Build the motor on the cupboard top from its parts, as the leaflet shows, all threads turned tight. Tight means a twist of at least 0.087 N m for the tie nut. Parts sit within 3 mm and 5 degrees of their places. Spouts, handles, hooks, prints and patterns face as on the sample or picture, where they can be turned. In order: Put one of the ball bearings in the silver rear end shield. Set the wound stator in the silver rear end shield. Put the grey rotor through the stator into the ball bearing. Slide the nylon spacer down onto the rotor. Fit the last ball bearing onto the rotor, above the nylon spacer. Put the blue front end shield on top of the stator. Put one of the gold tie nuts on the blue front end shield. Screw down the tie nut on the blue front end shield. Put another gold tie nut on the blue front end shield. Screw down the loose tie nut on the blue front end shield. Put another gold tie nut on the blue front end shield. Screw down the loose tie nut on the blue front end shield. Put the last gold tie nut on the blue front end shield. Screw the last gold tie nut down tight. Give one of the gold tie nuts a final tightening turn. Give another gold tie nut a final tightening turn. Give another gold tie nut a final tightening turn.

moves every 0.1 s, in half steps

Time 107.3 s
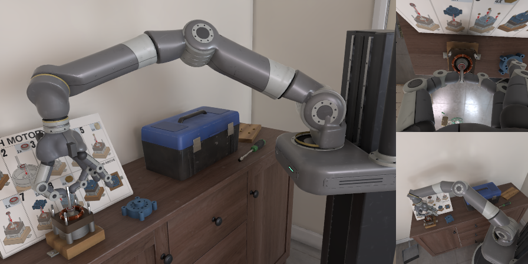C518 R413600446500600500565500576011t500481655i530605671m500515657r470605671e500513489

R500430500t500488503i500514490m500513503r500513491e509482495
R500436500i500515489m500510503r500513491
R500460500t500495501i500511492m500505501r500510492
Ri500506495m500503501r500507494
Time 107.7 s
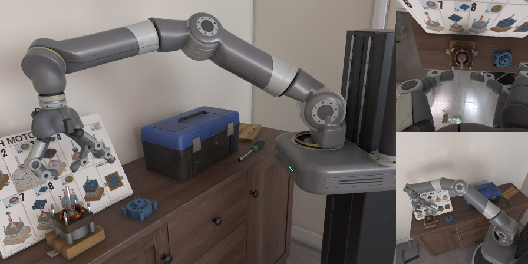C518 R413587446500600500565500576034t500470658i530621660m500528660r470620661e502510488

Ri500503497
Rr500503498
R502498500
R502484502i500501499
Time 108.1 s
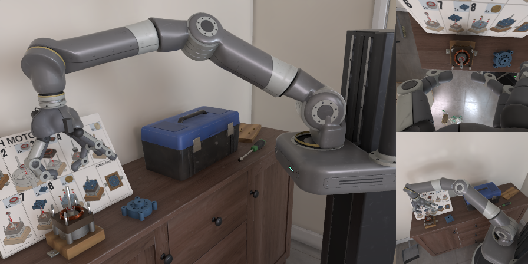C518 R413587446500600500565500576037t500469658i530624657m500529660r470625656e502510488

R505472507
R526486523500498500500
R548510543500496500500
R557534554500492500500
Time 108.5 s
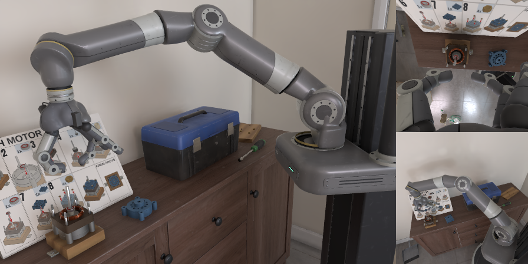C518 R418585451500600500564500577037t500468658i530624657m500529660r470625657e507503494

R559552554500490500500e535470566
R559560554500490498500e532480564
R560558557500490498500e532480556
R562554557500490500500e535480550
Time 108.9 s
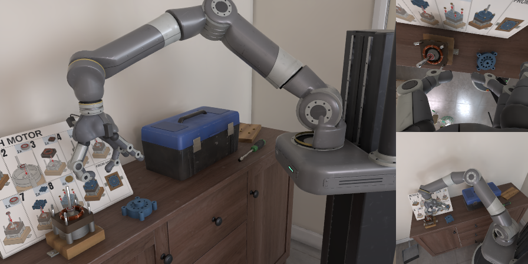C518 R432598463500600501558500582037t500468658i530624657m500529660r470625657e514497507

R562550557500490500500e535482548
R562550557500490498500
R559552554500490498500
R550548545500492498500
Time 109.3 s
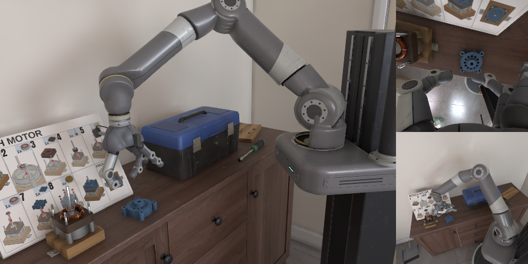C518 R445610476500600501551500586037t500468658i530624657m500529660r470625657e522493517

R537544534
R520540518500498500500
R509536507
R504520502
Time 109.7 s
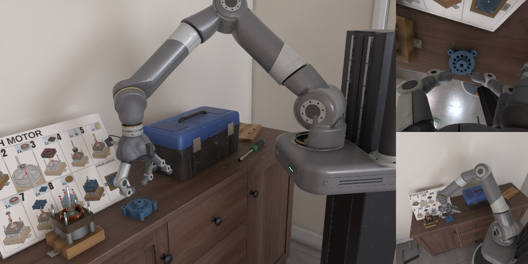C518 R451619481500600500549500587037t500469658i530624657m500529660r470625657e523494520

R500506500
hold
hold
R496522502500498500500e487516509
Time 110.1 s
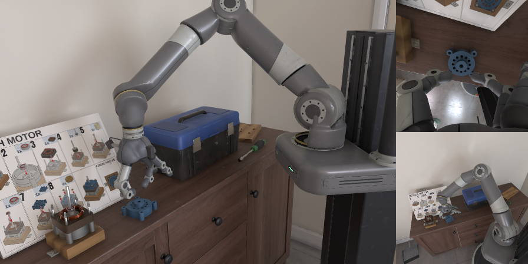C518 R451619481500600500549500587037t500469658i530624657m500529660r470625657e522494520

R496540502e479528512
R496538502e481524506
R498524502e488514501
R500516500e492508501
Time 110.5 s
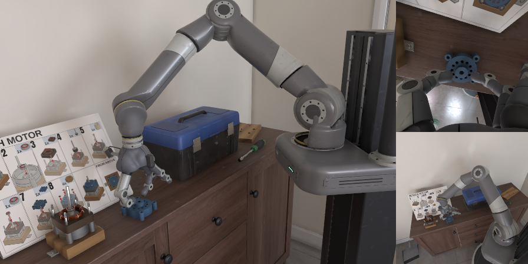C518 R450627481500600500548500588037t500469658i530624657m500529660r470625657e518499522

R500514500e494506501
R502510500e496504500
Re500502500
hold
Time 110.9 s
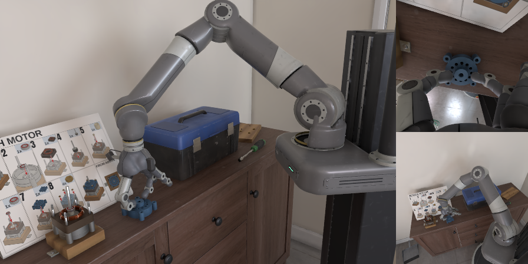C518 R450629481500600500548500588037t500469658i530624657m500529660r470625657e518500522

hold
Rt500505500m500496500
Rm500495500
Rt500505500m500495500
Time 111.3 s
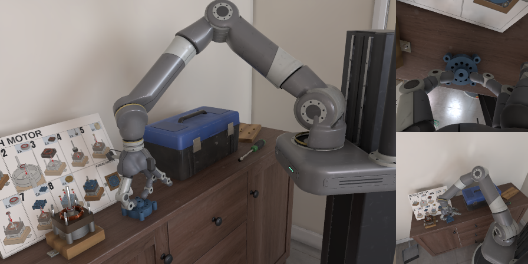C518 R450629481500600500548500588030t500472658i530624657m500526660r470625657e518500522

Rt500503500m500495500
Rt500502500m500495500
Rt500498500m500495500
Rt500499500m500499500
Rt500502499i500498502m500495498r500499501
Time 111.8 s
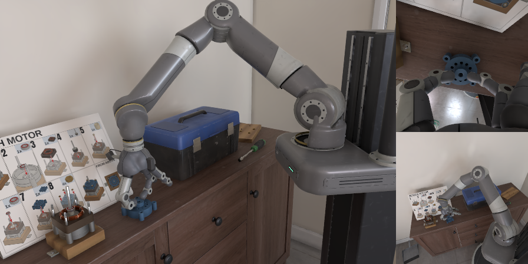C518 R450629481500600500548500588025t500473658i530624657m500521660r470625657e518500522

Ri500496504m500496498r500497503
R500492500t500504498i500495504m500495498r500496504
R500486500i500493506r500496504
R500482500t500505498i500493505m500495498r500496503
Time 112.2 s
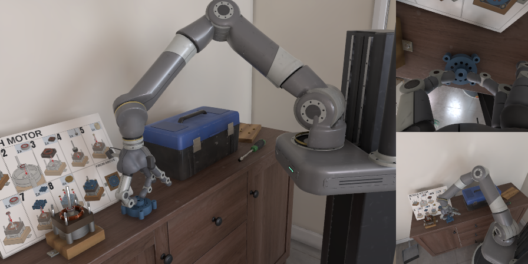C518 R450627481500600500548500588023t500474658i530618662m500520660r470620661e518499522

R500478500i500493505m500494497r500497502
R498460500t500505498i500494504m500493497r500497503
R500446500t500506498i500495504m500492497r500494505
R502462500i500495503m500491496r500493505
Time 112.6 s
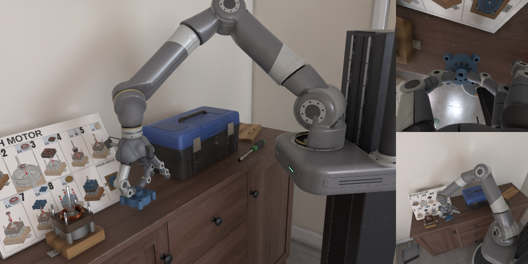C518 R450618481499600500548500588023t500474658i530611668m500520660r470615665e522495521

R500488500498498498500t500507497i500495503m500490495r500497502
Rt500508497i500495503m500489495r500499501
R500500500500500500500t500508496i500496503m500488494r500496502
Ri500495503m500487494r500496503
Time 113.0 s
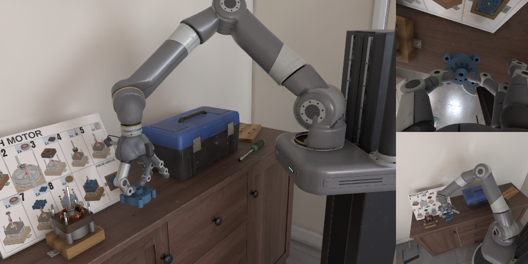C518 R450618481500600500548500588023t500475658i530605671m500520660r470610669e523495521

R500500500
Rt500509495i500496502m500486493r500496502
Rt500510495i500495502m500485492r500498501
R496492496i500495503m500484492r500498501
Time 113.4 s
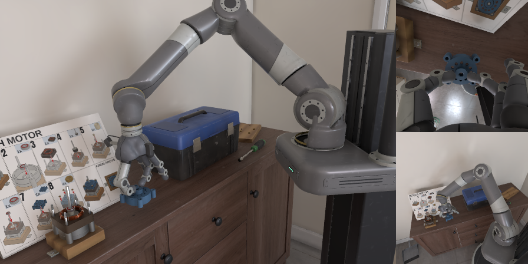C518 R450618481500600500548500588023t500475658i530599674m500520660r470606671e523495521

R489482489i500495502r500495503
R476470477500502500500
R463460466500506500500
R452452457500508500500e479508474
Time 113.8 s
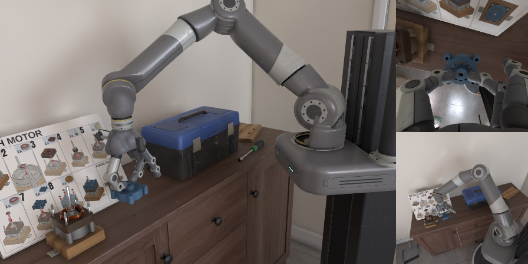C518 R444610475500600500550500586023t500475659i530595676m500520660r470602674e521494517

R445446450500508500500e473512467
R443442446500510500500e472512459
R445440446500510500500e473512455
R445438448500510500500e473512453
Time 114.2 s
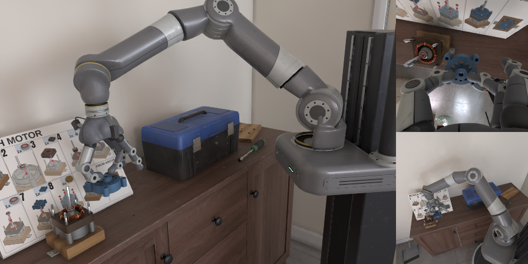C518 R431597463501600500557500582023t500474659i530595676m500520660r470601674e515497509

R447434450500512502500e473512451
R447436450500512502500i500499501r500499500e473518449
R449438452500510500500e470524445
R450450455500508500500r500498501e470528443
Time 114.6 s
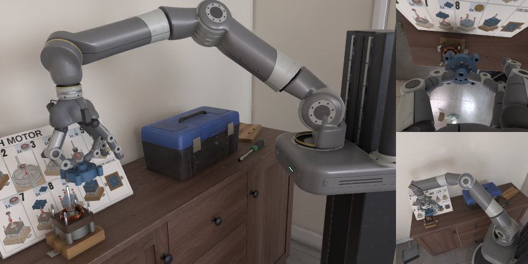C518 R419583452501600500564500577023t500474659i530595676m500520660r470600674e508501497

R454468459r500497501e469534447
R465492468500502502500
R480516482500502502500
R493520493r500497501
